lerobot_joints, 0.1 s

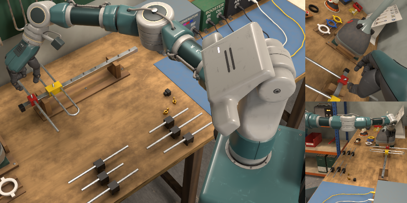R joints 90 38 -97 45 126 -63 -59, 708 -250 149, 0 -1 -100, 54 84 0, 20, tips 15 22 125, 15 71 125, 6 43 72, -10 40 64, -21 38 57. Torso joints 619. Base. Camera 71 468 1086, 21 -62 -76, -95 -32 0
{"j1.pos": 90.0, "j2.pos": 37.8, "j3.pos": -97.1, "j4.pos": 44.7, "j5.pos": 125.9, "j6.pos": -63.1, "j7.pos": -59.5, "grip.pos": 21, "thumb_x.pos": 15.5, "thumb_y.pos": 22.3, "thumb_z.pos": 124.6, "index_x.pos": 15.2, "index_y.pos": 71.1, "index_z.pos": 125.4, "middle_x.pos": 6.5, "middle_y.pos": 43.4, "middle_z.pos": 71.7, "ring_x.pos": -9.8, "ring_y.pos": 40.0, "ring_z.pos": 64.4, "little_x.pos": -21.1, "little_y.pos": 38.0, "little_z.pos": 57.1, "t1.pos": 618.9, "forward.pos": 0.0, "left.pos": 0.0, "turn_left.pos": 0.0}

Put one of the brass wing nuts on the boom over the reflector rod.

{"j1.pos": 91.2, "j2.pos": 38.3, "j3.pos": -96.5, "j4.pos": 45.3, "j5.pos": 125.4, "j6.pos": -64.0, "j7.pos": -58.6, "grip.pos": 21, "thumb_x.pos": 15.6, "thumb_y.pos": 22.1, "thumb_z.pos": 124.6, "index_x.pos": 15.2, "index_y.pos": 71.3, "index_z.pos": 125.3, "middle_x.pos": 6.4, "middle_y.pos": 43.3, "middle_z.pos": 73.7, "ring_x.pos": -9.9, "ring_y.pos": 40.0, "ring_z.pos": 65.1, "little_x.pos": -20.5, "little_y.pos": 38.0, "little_z.pos": 58.1, "t1.pos": 618.6, "forward.pos": 0.0, "left.pos": 0.0, "turn_left.pos": 0.0}
